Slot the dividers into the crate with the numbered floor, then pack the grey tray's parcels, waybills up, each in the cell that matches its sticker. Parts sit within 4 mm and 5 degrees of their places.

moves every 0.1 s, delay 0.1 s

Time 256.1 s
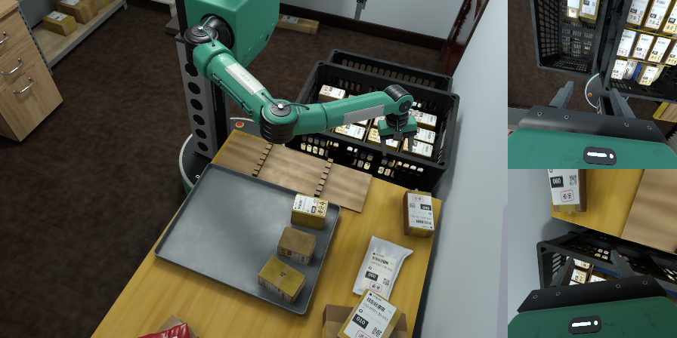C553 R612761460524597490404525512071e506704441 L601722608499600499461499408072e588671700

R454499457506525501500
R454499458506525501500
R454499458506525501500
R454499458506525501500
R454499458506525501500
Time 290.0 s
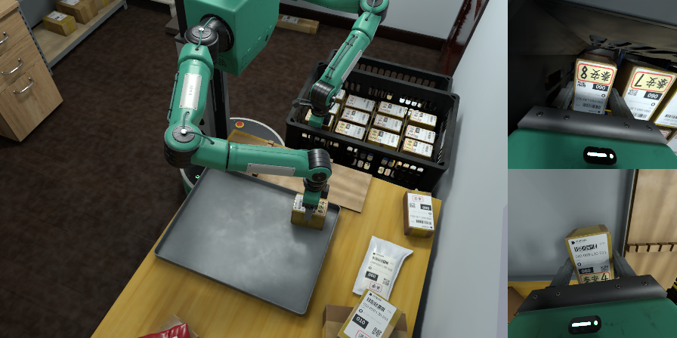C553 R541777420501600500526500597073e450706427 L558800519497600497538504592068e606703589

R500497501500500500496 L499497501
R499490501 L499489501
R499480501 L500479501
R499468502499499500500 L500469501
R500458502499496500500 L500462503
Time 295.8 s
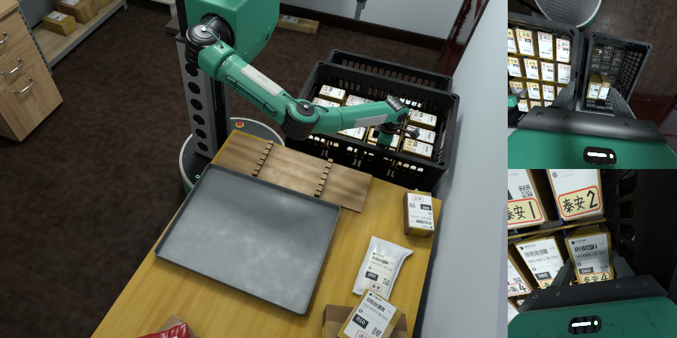C553 R616798492499600495461495408071e531722465 L601721608499600500539500592068e592680699

hold
hold
R498500500500500500510
R498500500499500500504
hold
R499499499500500500500
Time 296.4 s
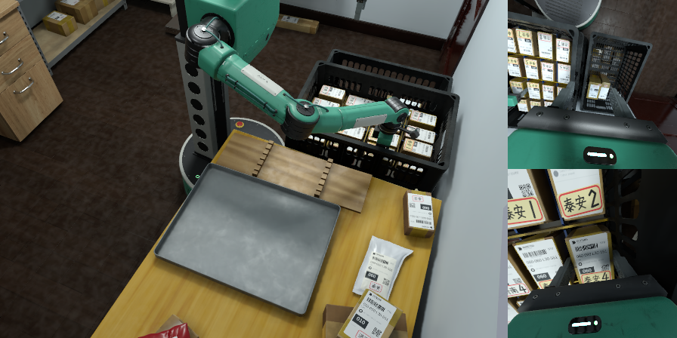C553 R616798493499600494461494408074e531722465 L601721608499600500539500592068e592680699

R499494499
R499485500
R499475500
R499467500
R498459500501500500500
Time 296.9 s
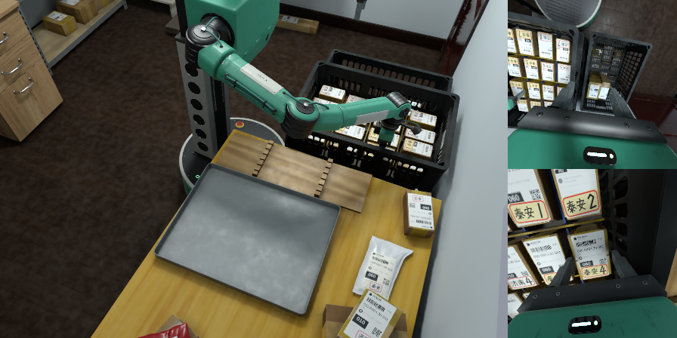C553 R616788492499600494461494408074e531717463 L601721608499600500539500592068e592680699

R495452500
R487449497501500500500
R475450493502500499500
R463456489
R454464486
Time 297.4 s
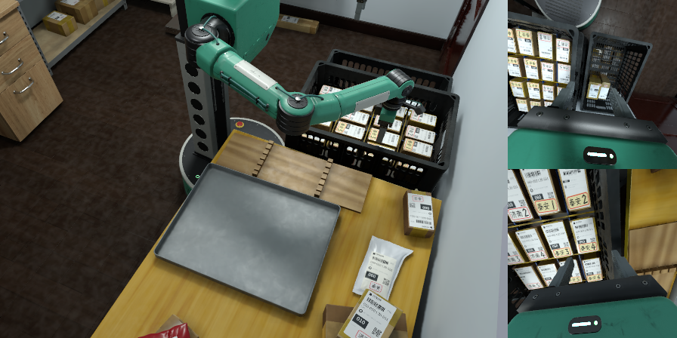C553 R609764491500600496461497408074e525706456 L601722608499600500539500592068e592680699

R449471485501500501500
R447474485e459487470
R446476485e456487473
R446476485501500501500
R446477484
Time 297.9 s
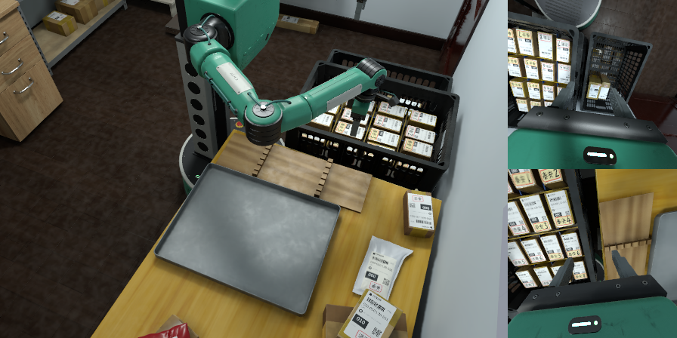C553 R581749483500600497461497408074e503698439 L601722608499600500539500592068e592679699

R446476484501501500500
R445476485
R445476484501500501500
R446477485 L499499500
R447478485501500501500
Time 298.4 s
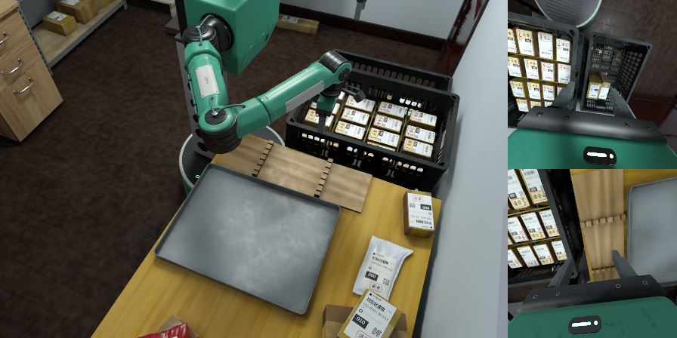C553 R551736474501600499461499408074e475694429 L601721608499600500539500592068e592680699

R451482486e449495496
R456488488501500501500
R467496491
R481505495501500500500
R492507498
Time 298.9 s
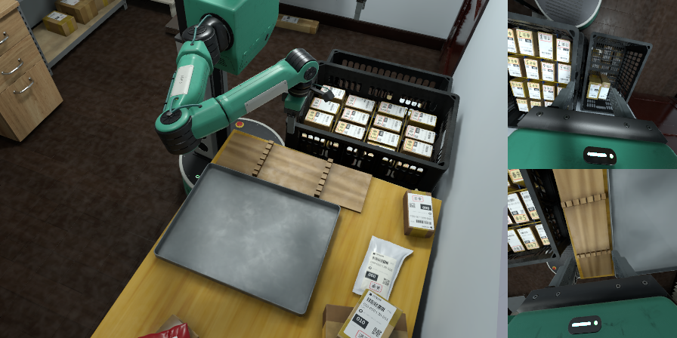C553 R528730468501600500461501408074e447693427 L601721608499600500539500592068e592679699

R497504499
hold
hold
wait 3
R500500501
hold
